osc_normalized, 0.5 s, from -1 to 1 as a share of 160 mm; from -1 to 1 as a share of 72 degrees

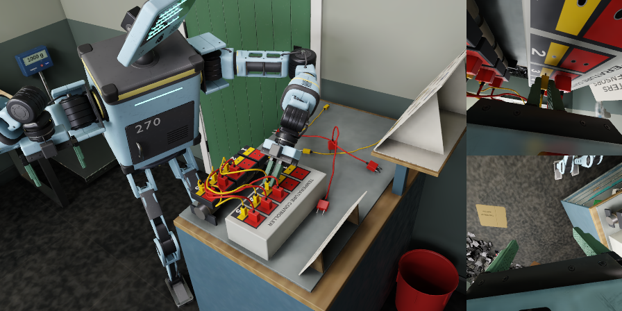R 321 -367 310, 0 0 -100, 0 100 0, 110. L 532 158 128, 24 -66 -71, 94 33 1, 14. Base. Camera 1303 -342 936, -71 36 -60, 52 85 -11

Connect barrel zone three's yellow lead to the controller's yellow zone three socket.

[0.000, 0.000, 0.000, 0.000, 0.000, 0.000, -1.00, 0.005, -0.017, -0.098, 0.012, 0.007, 0.000, 1.00, 0.000, 0.001, 0.001]
